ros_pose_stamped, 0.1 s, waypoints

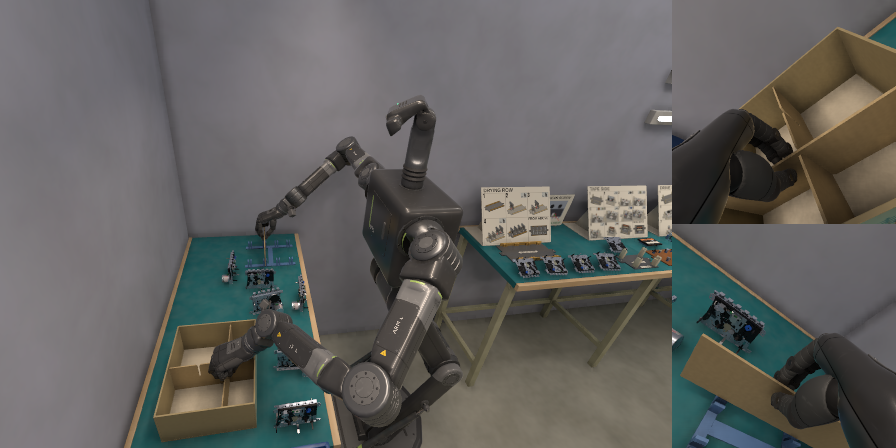R 391 -452 905, 16 1 -99, 99 -4 16, 0, tips 15 40 123, 24 51 125, 6 51 125, -10 43 56, -22 41 51. L 508 167 864, 13 0 -99, -99 1 -13, 1, tips 15 -40 124, 23 -55 125, 6 -56 125, -10 -43 56, -22 -42 51. Base. Camera 402 788 1686, -22 -84 -50, -98 21 8
right_pose: {position: {x: 0.3908, y: -0.4516, z: 0.9046}, orientation: {x: 0.717, y: 0.692, z: 0.061, w: 0.050}}
right_gripper: {position: 0.0000}
right_thumb: {thumb_x: 0.0151, thumb_y: 0.0398, thumb_z: 0.1234}
right_index: {index_x: 0.0238, index_y: 0.0507, index_z: 0.1254}
right_middle: {middle_x: 0.0063, middle_y: 0.0511, middle_z: 0.1251}
right_ring: {ring_x: -0.0100, ring_y: 0.0434, ring_z: 0.0558}
right_little: {little_x: -0.0217, little_y: 0.0414, little_z: 0.0512}
left_pose: {position: {x: 0.5082, y: 0.1667, z: 0.8644}, orientation: {x: -0.700, y: 0.711, z: -0.047, w: 0.044}}
left_gripper: {position: 0.0008}
left_thumb: {thumb_x: 0.0145, thumb_y: -0.0397, thumb_z: 0.1244}
left_index: {index_x: 0.0231, index_y: -0.0554, index_z: 0.1252}
left_middle: {middle_x: 0.0059, middle_y: -0.0557, middle_z: 0.1248}
left_ring: {ring_x: -0.0105, ring_y: -0.0427, ring_z: 0.0558}
left_little: {little_x: -0.0220, little_y: -0.0417, little_z: 0.0506}
base: {forward: 0.0000, left: 0.0000, turn_left: 0.000}

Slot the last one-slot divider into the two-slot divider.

right_pose: {position: {x: 0.3908, y: -0.4516, z: 1.0046}, orientation: {x: 0.736, y: 0.668, z: 0.111, w: -0.033}}
right_thumb: {thumb_x: 0.0218, thumb_y: 0.0794, thumb_z: 0.0986}
right_index: {index_x: 0.0177, index_y: 0.0290, index_z: 0.1134}
right_middle: {middle_x: 0.0041, middle_y: 0.0305, middle_z: 0.1106}
right_ring: {ring_x: -0.0101, ring_y: 0.0437, ring_z: 0.0556}
right_little: {little_x: -0.0210, little_y: 0.0405, little_z: 0.0520}
left_pose: {position: {x: 0.5082, y: 0.1667, z: 0.8794}, orientation: {x: -0.701, y: 0.711, z: -0.046, w: 0.044}}
left_gripper: {position: 0.0254}
left_thumb: {thumb_x: 0.0155, thumb_y: -0.0250, thumb_z: 0.1234}
left_index: {index_x: 0.0229, index_y: -0.0687, index_z: 0.1252}
left_middle: {middle_x: 0.0059, middle_y: -0.0700, middle_z: 0.1248}
left_ring: {ring_x: -0.0104, ring_y: -0.0417, ring_z: 0.0598}
left_little: {little_x: -0.0220, little_y: -0.0407, little_z: 0.0536}
base: {forward: 0.0007, left: -0.0005, turn_left: 0.000}
